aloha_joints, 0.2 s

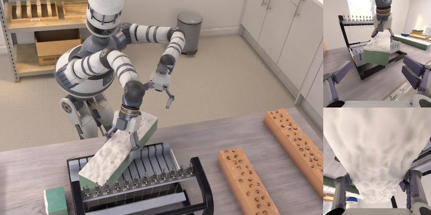R joints 152 -4 -60 56 25 -79 47, 474 -485 146, 1 -41 -91, 100 2 1, 93. L joints 124 11 91 88 103 18 2, 453 -227 169, 22 -95 -24, -97 -22 1, 120. Torso joints 394. Camera 940 -1183 1122, -31 67 -67, 87 48 8
[2.166, 0.188, 1.590, 1.530, 1.793, 0.314, 0.036, 1.00, 2.647, -0.070, -1.049, 0.975, 0.436, -1.376, 0.824, 0.77, 0.394]

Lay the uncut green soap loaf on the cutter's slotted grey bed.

[2.113, 0.198, 1.652, 1.493, 1.850, 0.375, -0.078, 1.00, 2.621, -0.030, -1.076, 0.897, 0.453, -1.407, 0.946, 0.69, 0.394]
